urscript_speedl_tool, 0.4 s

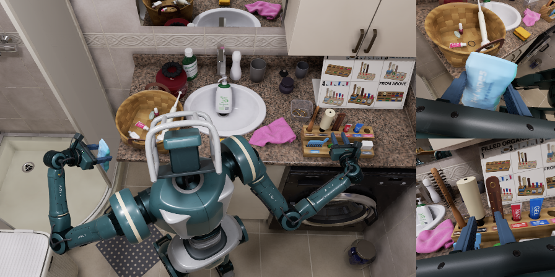R 526 1295 840, -4 21 98, 100 -1 4, 33. L -439 1240 736, 60 63 50, 64 0 -77, 61. Base. Camera 2327, -2 84 54, 100 2 0

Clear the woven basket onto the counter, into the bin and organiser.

speedl(in_tool([0.006, -0.230, 0.027, 0.16, -0.33, -0.03]), a=5) # right
rq_move(179) # right
speedl(in_tool([0.000, 0.000, 0.000, 0.00, 0.00, 0.00]), a=5) # left
rq_move(118) # left
set_base([0.000, 0.000, 0.000])
